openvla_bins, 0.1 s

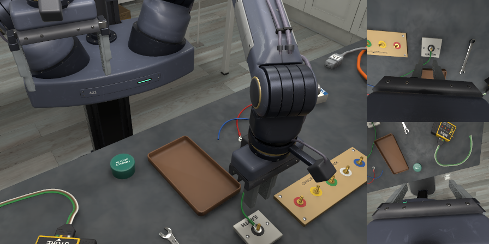R -184 -77 562, -1 76 65, -91 26 -31, 110. L 129 128 606, -1 75 66, -84 35 -42, 24. Camera 567, 1 -76 -65

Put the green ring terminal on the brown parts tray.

128 128 128 128 128 128 255 127 133 130 128 128 128 56
